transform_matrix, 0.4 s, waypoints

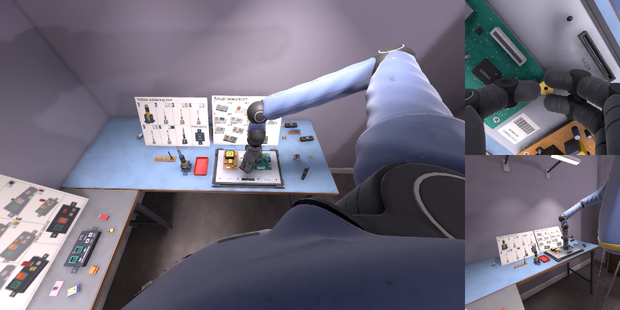R 507 -300 825, -1 0 -100, -41 91 1, 2, tips 0 -13 158, 15 11 159, -15 12 159. Base. Head -22 54. Camera 123 -35 1576, 54 -22 -81, -37 -93 0
matrix: -0.914 -0.406 -0.011 0.507 -0.406 0.914 0.002 -0.300 0.009 0.007 -1.000 0.825; gripper: 0.002; thumb: 0.000 -0.013 0.158; index: 0.015 0.011 0.159; middle: -0.015 0.012 0.159
base: 0.000 0.000 0.000
head: -0.384 0.944

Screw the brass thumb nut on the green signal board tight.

matrix: -0.939 0.343 -0.014 0.503 0.343 0.939 0.004 -0.300 0.014 -0.001 -1.000 0.823; gripper: 0.000; thumb: 0.000 -0.011 0.157
